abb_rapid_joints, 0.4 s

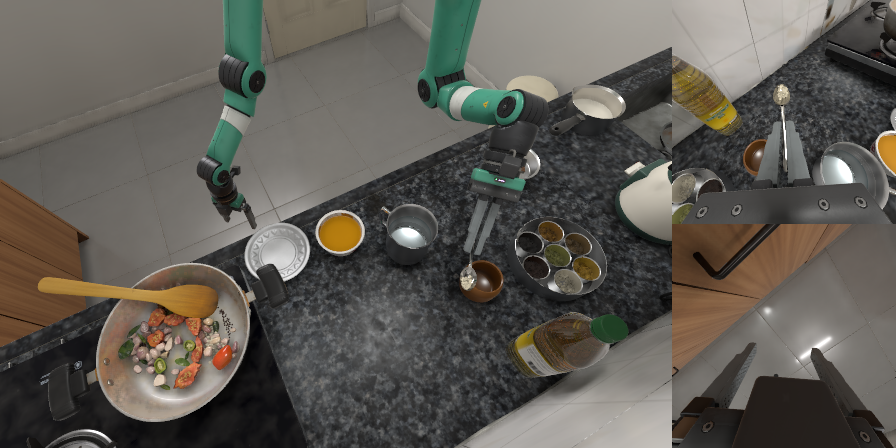R joints 17 15 42 0 -55 -17, 288 -286 698, 4 -1 -100, 1 -100 1, 80. L joints 39 -4 128 -149 84 -31, 357 332 1016, 75 -4 -66, -2 -100 4, 6. Torso joints 384. Base. Camera 678 197 1595, -45 -19 -87, -30 95 -5
T_ROB_R: MoveAbsJ [16.7,15.2,42.0,0.0,-54.9,-17.2], vmax, fine, tool0;
T_ROB_R: g_MoveTo 80.0;
T_ROB_L: MoveAbsJ [39.2,-4.5,127.6,-149.3,83.9,-31.2], vmax, fine, tool0;
T_ROB_L: g_MoveTo 5.6;
Set_torso [383.9];
Set_base [0.0,0.0,0.0];

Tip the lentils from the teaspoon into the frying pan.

T_ROB_R: MoveAbsJ [16.7,15.3,42.0,0.1,-54.9,-17.3], vmax, fine, tool0;
T_ROB_L: MoveAbsJ [18.6,5.9,124.5,-152.2,88.3,-24.0], vmax, fine, tool0;
T_ROB_L: g_MoveTo 0.0;
